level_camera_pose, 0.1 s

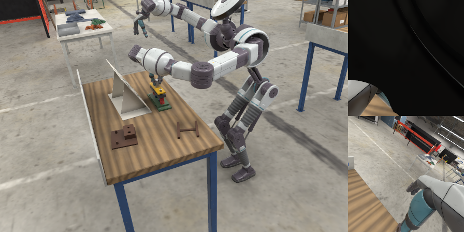R -302 561 2178, 0 100 -1, -64 1 77, 119, tips 21 -14 152, 30 130 154, 6 130 155. L -169 746 1673, 0 100 0, -66 0 -75, 13, tips 21 -35 153, 34 -66 154, 8 -70 154. Base. Camera 894, -4 52 85, 100 8 0
R424640795500600499436501577119t500500500i500500500m500500500 L458687668500600500434500425013t500500500i500500500m500500500 B500500500

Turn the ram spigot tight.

R425640795 L457686669501600500433500425000t500497499i500501499m500502499
